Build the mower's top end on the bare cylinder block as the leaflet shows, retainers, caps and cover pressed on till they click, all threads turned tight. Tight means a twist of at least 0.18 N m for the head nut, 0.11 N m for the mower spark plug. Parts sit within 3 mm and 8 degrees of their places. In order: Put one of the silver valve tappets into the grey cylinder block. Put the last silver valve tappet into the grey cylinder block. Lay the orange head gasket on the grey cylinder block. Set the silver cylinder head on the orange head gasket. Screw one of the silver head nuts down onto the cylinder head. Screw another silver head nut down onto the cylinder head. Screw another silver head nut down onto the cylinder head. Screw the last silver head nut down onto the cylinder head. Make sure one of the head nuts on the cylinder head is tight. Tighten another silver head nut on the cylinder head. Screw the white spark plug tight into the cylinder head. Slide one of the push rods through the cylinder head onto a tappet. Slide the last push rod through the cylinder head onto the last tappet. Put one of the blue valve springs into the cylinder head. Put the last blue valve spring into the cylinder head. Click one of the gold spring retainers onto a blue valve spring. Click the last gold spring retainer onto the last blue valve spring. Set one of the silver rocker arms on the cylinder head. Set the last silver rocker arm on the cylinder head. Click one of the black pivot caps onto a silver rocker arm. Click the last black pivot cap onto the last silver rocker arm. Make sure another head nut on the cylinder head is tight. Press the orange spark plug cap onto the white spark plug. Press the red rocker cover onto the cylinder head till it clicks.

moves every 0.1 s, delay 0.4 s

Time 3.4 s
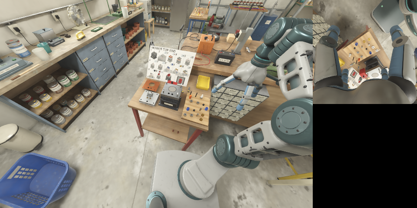C553 R593596340500600500401500517160t500407658i593500658m500593658r407500658e575548272

hold
R500497500
R500490500e500491500
R500482500e500482500
R500477500e500478500
R500476500e500479501
R500478500e500479500
R500485500e500479498
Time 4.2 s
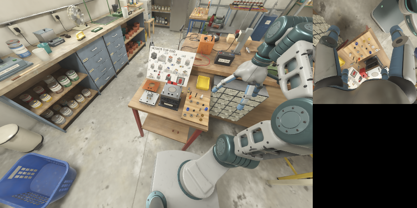C553 R593595340500600500401500517160t500407658i593500658m500593658r407500658e575549272

R500494500
hold
hold
hold
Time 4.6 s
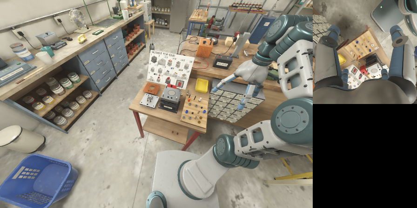C553 R593595340500600500401500517160t500407658i593500658m500593658r407500658e575549272

hold
B502500500
B511500498
B526500495
B539500491
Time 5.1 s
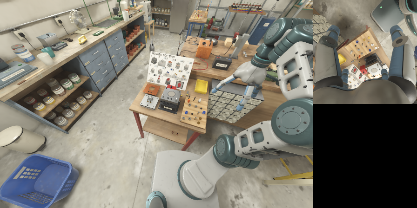C553 R593596340500600500401500517160t500407658i593500658m500593658r407500658e575548272

B545499490
B542499490
B531500494
B515500499
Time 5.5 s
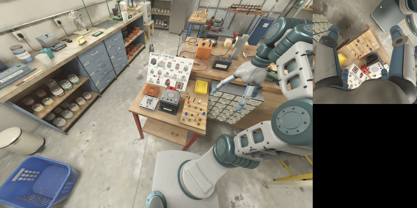C553 R593596340500600500401500517160t500407658i593500658m500593658r407500658e575548273

hold
hold
hold
hold
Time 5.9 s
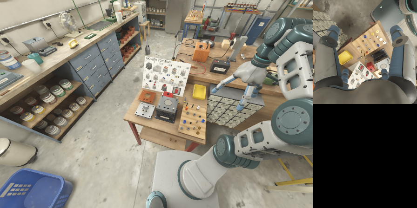C553 R593596339500600500401500517160t500407658i593500658m500593658r407500658e574548271

hold
hold
hold
hold
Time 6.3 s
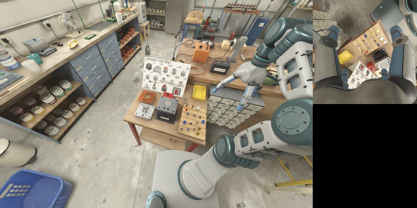C553 R593596340500600500401500517160t500407658i593500658m500593658r407500658e575548272

R496501499500498500500
R486505497500491500500
R472510493500481500500e492502487
R460516488500472500500e490505480
R455521483500466500500e492508476
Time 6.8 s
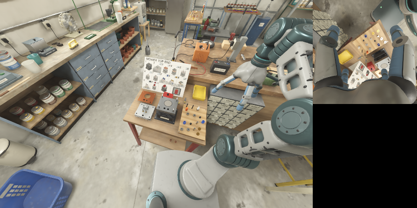C553 R593596340500600500401500517160t500407658i593500658m500593658r407500658e575548272

R458523480500466500500e497509475
R466522481500470500500e501509478
R476519486499478500500e503508486
R488512493499488500500
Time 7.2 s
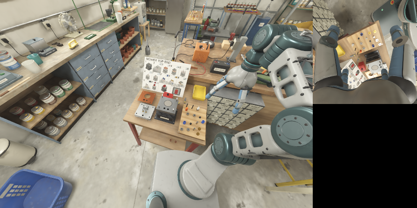C553 R582600337500600500400500491160t500407658i593500658m500593658r407500658e572549266

R496505498
R500501500
hold
hold
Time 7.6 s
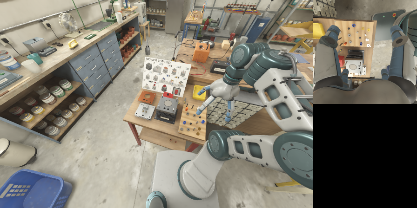C553 R567609329500600500414500450160t500407658i593500658m500593658r407500658e571553258

R501503500t500505500i495500500m500495500r505500500
R500507500t500511500i489500500m500489500r511500500
R500510500t500502501i496500501m500496501r504500501
R500513500t500504501i492500502m500492502r508500502
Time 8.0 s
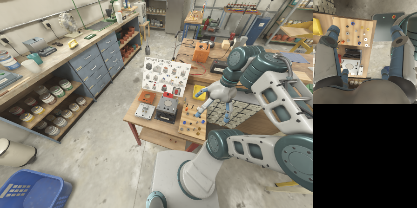C553 R566610329500600500416500447160t500407658i593500658m500593658r407500658e571553257

R500516500t500509499i492500499m500492499r508500499
R500520500t500509499i491500499m500491499r509500499
R500523500t500509498i493500498m500493498r507500498
R500525500t500511499i490500499m500490499r510500499
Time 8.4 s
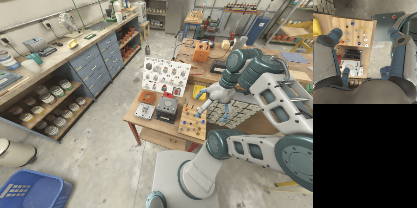C553 R566613329500600500415500447152t500414658i586500658m500586658r414500658e572553257

R500527500t500512500i489500500m500489500r511500500
R500529500t500513500i488500500m500488500r512500500
R501529500t500506500i488500500m500488500r512500500
R501529500t500510500i488500500m500488500r512500500
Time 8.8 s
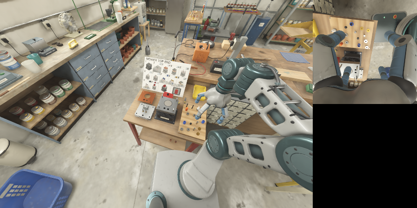C553 R566621329500600500415500447135t500423658i577500658m500577658r423500658e572553257

R500529500t500506500i489500500m500489500r511500500e506494510
R500529500t500510500i491500500m500491500r509500500e511492513
R501529500t500501500i499500500m500499500r501500500e510492516
R500529500t500505500i494500499m500494499r506500499e507493518
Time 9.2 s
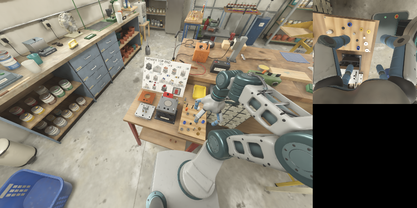C553 R566633329500600499415500447107t500437657i564500658m500564658r436500658e572553259

R499529500t500505500i495500500m500495500r505500500e505494520
R500529500t500512500i488500500m500488500r512500500e503496521
R501527500t500512500i488500500m500488500r512500500e501498521
R500525500t500512500i488500500m500488500r512500500e500500520
